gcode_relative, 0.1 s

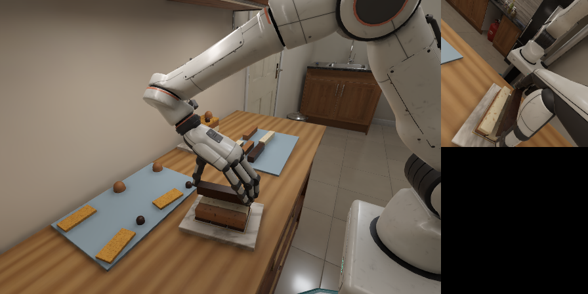R 506 90 124, -2 0 -100, -98 -22 2, 136, tips 21 -18 174, 30 149 177, 6 146 178, -18 143 173, -40 142 148. Base. Camera 261 506 509, 46 -75 -47, -85 -52 -1

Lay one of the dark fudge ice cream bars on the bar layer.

G91 G1 X-0.5 Y-1.3 Z-8.6 A-0.8 B0.0 C-0.3 S129.6
